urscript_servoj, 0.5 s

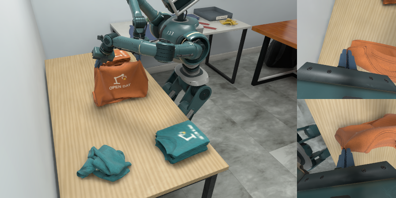R joints 139 3 -110 106 -46 67 -6, 317 52 1026, 5 0 -100, 100 0 5, 3. L joints 111 33 -103 92 -77 54 -32, 561 52 1022, 36 -44 -82, -93 -8 -36, 4. Torso joints 332. Base. Camera 713 1261 1619, -29 -77 -57, -93 36 0
servoj([2.4229, 0.0517, -1.9266, 1.8423, -0.8085, 1.1682, -0.0963]) # right
rq_move(248) # right
servoj([1.9297, 0.5820, -1.7976, 1.6076, -1.3465, 0.9369, -0.5644]) # left
rq_move(246) # left
set_torso([0.332])
set_base([0.000, 0.000, 0.0000])

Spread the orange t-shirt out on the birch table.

servoj([2.4224, 0.0490, -1.9261, 1.8394, -0.8071, 1.1696, -0.0958]) # right
rq_move(255) # right
servoj([1.9292, 0.5844, -1.7972, 1.6083, -1.3456, 0.9368, -0.5664]) # left
rq_move(243) # left
set_base([0.000, 0.042, -0.0001])
